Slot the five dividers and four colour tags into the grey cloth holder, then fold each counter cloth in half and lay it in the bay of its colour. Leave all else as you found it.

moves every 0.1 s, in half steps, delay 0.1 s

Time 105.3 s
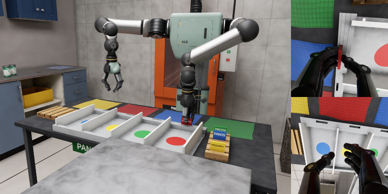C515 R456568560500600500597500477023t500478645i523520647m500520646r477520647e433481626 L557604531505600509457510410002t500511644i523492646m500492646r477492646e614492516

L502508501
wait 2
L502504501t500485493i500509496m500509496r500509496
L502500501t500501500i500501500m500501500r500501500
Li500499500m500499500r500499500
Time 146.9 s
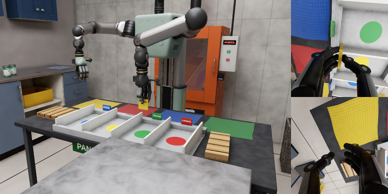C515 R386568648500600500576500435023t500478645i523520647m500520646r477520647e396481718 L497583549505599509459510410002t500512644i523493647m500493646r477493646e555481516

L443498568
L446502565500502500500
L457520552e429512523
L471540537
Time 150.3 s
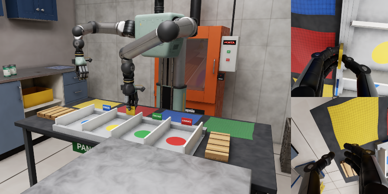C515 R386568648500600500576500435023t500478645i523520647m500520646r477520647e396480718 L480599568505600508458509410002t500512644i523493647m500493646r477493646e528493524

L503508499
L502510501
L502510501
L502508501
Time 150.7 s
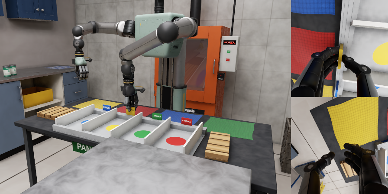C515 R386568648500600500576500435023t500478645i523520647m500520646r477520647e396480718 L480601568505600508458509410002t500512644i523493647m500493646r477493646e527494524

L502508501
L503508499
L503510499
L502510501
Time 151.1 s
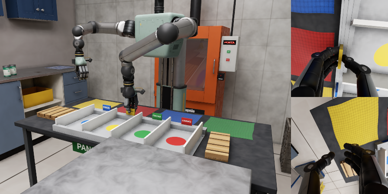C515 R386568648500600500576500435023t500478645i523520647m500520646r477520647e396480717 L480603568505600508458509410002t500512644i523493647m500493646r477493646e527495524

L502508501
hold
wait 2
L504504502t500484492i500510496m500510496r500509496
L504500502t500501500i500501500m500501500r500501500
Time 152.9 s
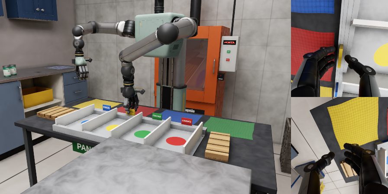C515 R386568648500600500576500435023t500478645i523520647m500520646r477520647e396480718 L480603568505600508458509410025t500522645i523480646m500480647r477481647e527496524

L504466500
L503454499
L503448499e502460496
L502448501e499460497
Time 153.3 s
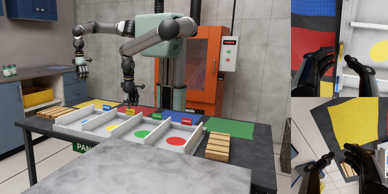C515 R386568648500600500576500435023t500478645i523520647m500520646r477520647e396480718 L480594568505600508458509410024t500522645i523480646m500480647r477481647e528491523

L504456502e504474497
L504468502
L504482500
hold
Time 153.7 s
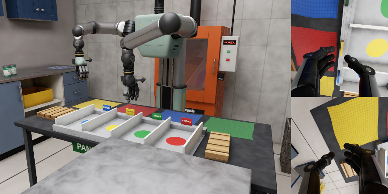C515 R386568648500600500576500435023t500478645i523520647m500520646r477520647e396481718 L480586568505600508458509410024t500522645i523480646m500480647r477481647e529484523

hold
hold
B497499501
B488495504
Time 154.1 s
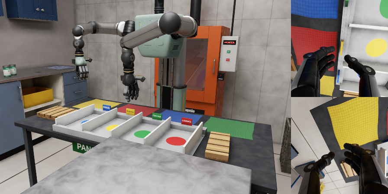C515 R386568648500600500576500435023t500478645i523520647m500520646r477520647e396481718 L480585568505600508458509410024t500522645i523480646m500480647r477481647e529484523

B474489510
B461484515
L506492512497500501500 B453480518
B448478520
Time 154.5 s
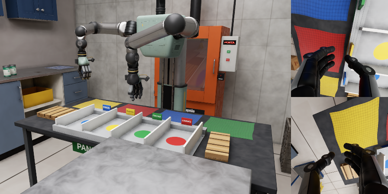C515 R391568655500600500578500437023t500478645i523520647m500520646r477520647e398481725 L487586579505600508461510408024t500522645i523480646m500480647r477481647e537484533

B449478520
B453480518
B462484515
B475489510
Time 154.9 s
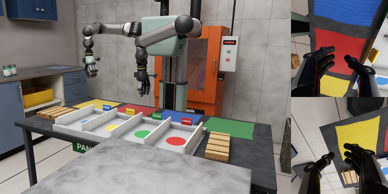C515 R398568671500600499581500442023t500478645i523520647m500520646r477520647e401481739 L498585600505600507466509406024t500522645i523480646m500480647r477481647e550484557

B489495505
hold
hold
hold
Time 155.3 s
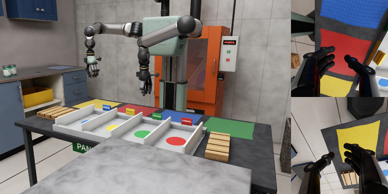C515 R399568673500600500582500443023t500478645i523520647m500520646r477520647e402481743 L501585604504600508468509406024t500522645i523480646m500480647r477481647e555484564

hold
hold
hold
hold
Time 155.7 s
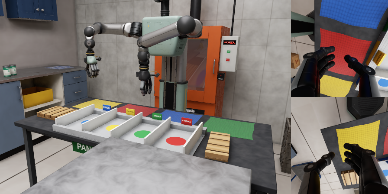C515 R399568673500600500582500443023t500478645i523520647m500520646r477520647e402481744 L501585604504600508468509406024t500522645i523480646m500480647r477481647e554484564

hold
hold
R510500498t500498500i500502500m500502501r500502500 L500500500500504500500t500502500i500498500m500498500r500497500
R517500497t500495500i500505500m500505501r500505500 L497498501499508502500t500505500i500495500m500495500r500494500
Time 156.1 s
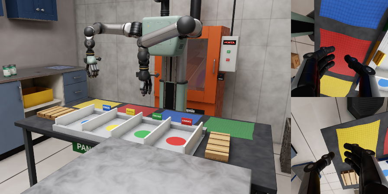C515 R399568673500600500582500443024t500478645i523520647m500520646r477520647e402481743 L500585603505600508468509406024t500522645i523480646m500480647r477480647e554484564

R523502493500498500500t500492500i500509500m500509500r500508500 L495500497499514502500t500509500i500492500m500491500r500491500
R532506489t500489500i500511500m500511500r500510500 L491502496499522502500t500511500i500490500m500489500r500489500
R544510483500498500500t500488500i500511500m500511500r500511500 L487504494499526502500t500511500i500489500m500489500r500489500
R552512479500496500500 L486502493499530502500
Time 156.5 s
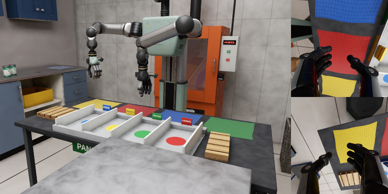C515 R405570671500600500583500444042t500470645i523530647m500530647r477529647e401481741 L498586603505600507455508411043t500531645i523471646m500470647r477470647e553484564

R558512477t500495500 L484502492501532503500
R561512476500496500500 L483504494501532503500
R563512475 L484504492499532502500
R562514477500496500500e489494448 L486502493499530502500
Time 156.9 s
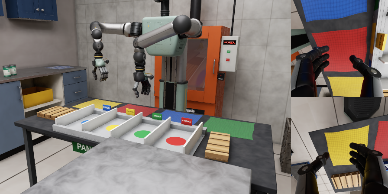C515 R419573665500600500584500446053t500463645i523535647m500535647r477535647e398480731 L494587600505600506433508426054t500536645i523465646m500465647r477465647e548483566

R561514474e489492444 L486502493499530502500
R563514475498496499500e493494441 L486504493499532502500
R563514475498496499500 L484504492499532502500
R562514477500496500500 L483504494499532502500
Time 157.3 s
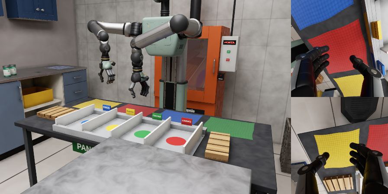C515 R430577661500600500586500449054t500463645i523535647m500535647r477535647e397479721 L490588599505600504419507442054t500536645i523465646m500465647r477465647e545482567

R561512476500496500500 L484502492498530504500
R563514475500496500500 L486502493500530504500e484492510
R563514475 L486502493501532503500
R565514476500496500500 L484504492499532502500
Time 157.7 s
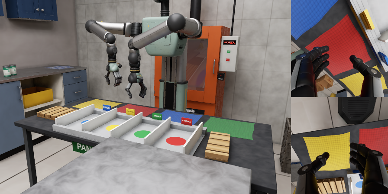C515 R443580655499600500587501451054t500463645i523535647m500535647r477535647e397479705 L486589597504600503407505462054t500536645i523465646m500465647r477465647e542481569

R564514478 L483504494499530502500
R562514477498496499500 L485502495499530502500
R562514477498496499500 L486502493499532502500
R562514477500496500500e529512421 L484502492498532504500
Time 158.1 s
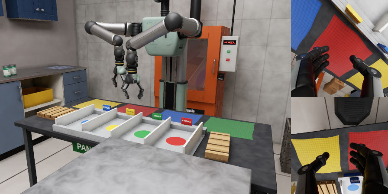C515 R456583650500600500588500453054t500463645i523535647m500535647r477535647e401482688 L482590595504600502401504486054t500536645i523465646m500465647r477465647e538480571

R562514477500496500500e531512422 L484502492500530504500
R561516474500496500500e533516427 L486504493501532503500
R560520473 L486504493499532502500
R554526475500498500500 L485506495499530502500
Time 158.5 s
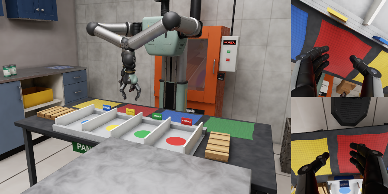C515 R470588644499600501590501456054t500463645i523535647m500535647r477535647e410487668 L478591593503600501401502513054t500537645i523465646m500465647r477465647e535478573

R553528472 L481506493499532502500
R550530471498498499500 L484512492499530502500
R545534471 L482524491499530502500
R543538472 L483540489501528503500
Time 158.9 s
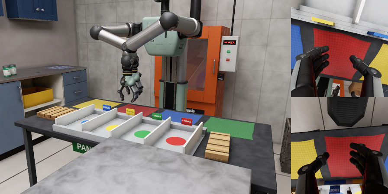C515 R480594638499600500590501457054t500463645i523535647m500535647r477535647e417492659 L474593591502600500406501533054t500537645i523465646m500465647r477465647e532478575

R541538471 L487552489501518503500
R535534473 L494554490499506502500
R528530478e532520475 L498542495
R523524484 L501526498
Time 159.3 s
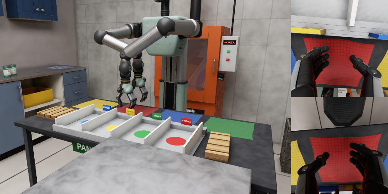C515 R488602632499600500590501457054t500463645i523535647m500535647r477535647e425499651 L472605589501600500410501543054t500537645i523465646m500465647r477465647e528485577

R519516489 L500512500
R512510494
R505504498
hold
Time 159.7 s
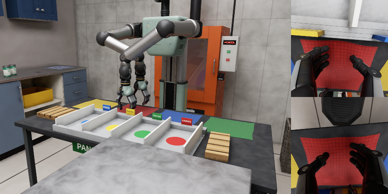C515 R491606629499600500590501457054t500463645i523535647m500535647r477535647e429502648 L471608589501600500410501543054t500537645i523465646m500465647r477465647e528488578

R502498501
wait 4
R500500504
hold
hold
hold
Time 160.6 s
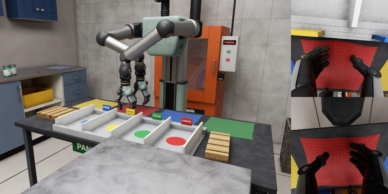C515 R491606630500600500590500457054t500463645i523535647m500535647r477535647e429502648 L471607589501600500410501543054t500537645i523465646m500465647r477465647e528488577

R501504503 L501504503
R501512503 L501512503
R501518503 L501518503
R501520503 L501518503
R501518503 L503518504
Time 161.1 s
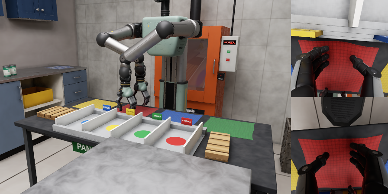C515 R491609630500600500590500457054t500463645i523535647m500535647r477535647e429504648 L471610589501600500410501543054t500537645i523465646m500465647r477465647e527490578

R503518504 L503518504
R503514504502500501500 L501512503
R502508501 L501508503
R502504501 L501506503
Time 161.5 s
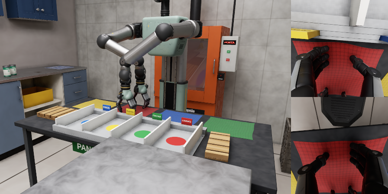C515 R491613630499600501590501457054t500463645i523535647m500535647r477535647e430507648 L471614589501600500410501543054t500537645i523465646m500465647r477465647e526493579

R501506503 L501506503
R501504503
Ri500501500m500501500r500501500 Li500500501
hold
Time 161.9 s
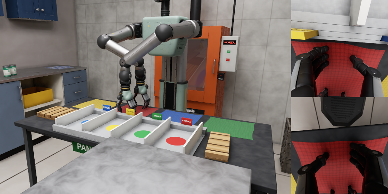C515 R491613630500600500590501457053t500463645i523535647m500535647r477535647e430507649 L471615589501600500410501543055t500537645i523464646m500464647r477464647e526493579

hold
Rt500503500i500497500m500497500r500497500 Lt500497500i500503500m500503500r500503500
Rt500505500i500495500m500495500r500495500 Lt500495500i500505500m500505500r500505500
hold
Rt500505500i500495500m500495500r500495500 Lt500495500i500505500m500505500r500505500
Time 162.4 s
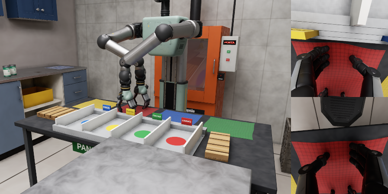C515 R491613630500600500590500457049t500466645i523533646m500533647r477533646e430507649 L472615589501600500410501543050t500534645i523466646m500466647r477466647e526493579

Rt500505500i500495500m500495500r500495500 Lt500495500i500505500m500505500r500505500
Rt500505500i500495500m500495500 Lt500495500m500505500r500505500
Rt500505500i500495500m500495500r500495500 Lt500495500i500505500m500505500r500505500
Rt500505500i500495500m500495500 Lt500495500m500505500r500505500
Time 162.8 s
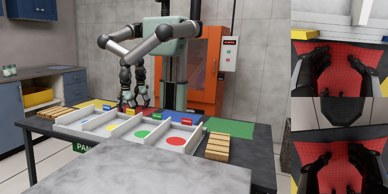C515 R492613630500600500590500457041t500471645i523530647m500530647r477531647e430507649 L472615589501600500410501543042t500530645i523467647m500470647r477471647e526493579

Rt500505500i500495500m500495500r500495500 Lt500495500i500505500m500506500r500505500
Rt500505500i500495500m500495500r500495500 Lt500495500i500505500r500505500
Rt500505500i500495500m500494500r500495500 Lt500495500i500505500m500502500r500505500
Rt500505500i500494500r500494500 L498502504t500495500i500505500m500501499r500505500
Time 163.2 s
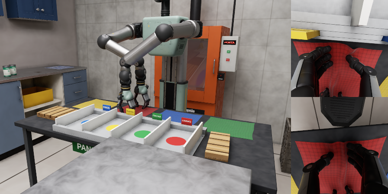C515 R492613630500600500590500457033t500476645i523526647m500528647r477529647e430507649 L472615589501600500410501543037t500525645i523471647m500471647r477477647e526493579

Rt500505500i500494500m500494500 Lt500495500i500505500r500505500
Rt500505500i500494500m500493500r500494500 Lt500495500i500506500r500505500
Rt500505500i500494499m500493499r500494499 Lt500494500i500501500r500505500
Rt500505500i500493499m500498499r500494499 Lt500494500r500506500
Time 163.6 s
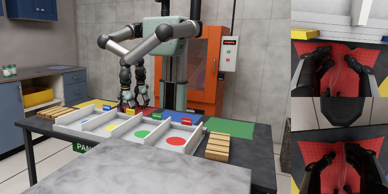C515 R492613630500600500590500457027t500482645i523522647m500526648r477524647e430507649 L472615589501600499410501543031t500521645i523471647m500472646r477482647e526493579

Rt500505500i500494500r500494500 Lt500494500r500506500
Rt500505500i500495500 Lt500494500r500506500
Rt500505500i500494500m500499500r500495500 Lt500494499i500502499r500506499
Rt500505500i500498500r500494500 Lt500498499r500506499
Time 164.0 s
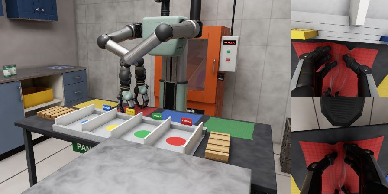C515 R491613630500600500590500457021t500487645i523518647m500525647r477519647e430507649 L471615589501600500410501543027t500516646i523470647m500472646r477489647e526493579

Rt500505500i500499499r500494500 Lr500505499
Rt500506500r500494500 Lr500505500
Rt500506500r500493500 Lr500504500
Rt500506499r500498499 Lr500504500
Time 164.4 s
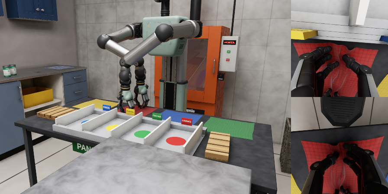C515 R491613630500600500590500457016t500491646i523517647m500525647r477516648e430507649 L471615589500600500410500543026t500516645i523472646m500472646r477494647e526493579

Rm500499500r500497499 Lt500499500r500505500
Rt500506497i500497499m500496499r500494498 Lt500496499i500501500m500501500r500501499
Rt500510495i500494499m500493499r500491498 Lt500491497i500504500m500504500r500503498
Rt500512494i500493498m500492498r500489497 Lt500487495i500506499m500507499r500505497
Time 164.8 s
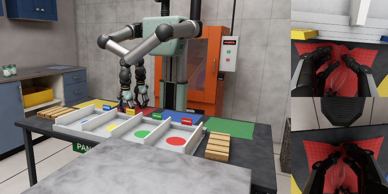C515 R491613630500600500590500457010t500496644i523516646m500524647r477515647e430507649 L471615589500600500410500543026t500515645i523472646m500472646r477497647e526493579

Rt500509495m500494498r500490497 Lt500488495i500506499r500506498
Rt500507496i500496499m500495499r500492497 Lt500491496i500506499m500505499r500505498
Rr500494498 Lm500504499r500505498
Lt500496499i500504500
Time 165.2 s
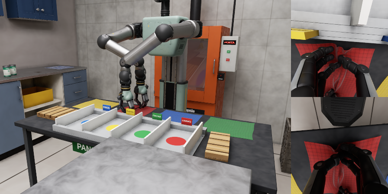C515 R491613630499600500590501457000t500503641i523511645m500520646r477509646e430507649 L471615589501600500410501543007t500504640i523478645m500479645r477500645e526493579

Li500503500m500502500
Rt500505498 Lm500502500r500505499
Ri500499500 Lt500497499i500503499r500506498
Rr500495498 Lt500496499m500502500r500506498
Rm500496499 Li500502500r500506498
Ri500498499m500495499
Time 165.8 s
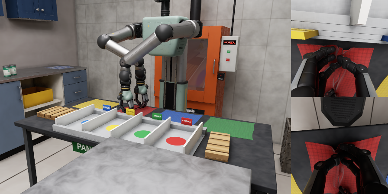C515 R491613630499600500590501457000t500503641i523510645m500520646r477509646e430507649 L471615589501600500410501543002t500502641i523482645m500482645r477501645e526493579

R499498502 L500494500t500496499i500502500m500502500
R499490502 L502486501
R501482503t500505498r500495499 L502480501t500496499i500502500
R501476503 L502476501t500496498m500503499
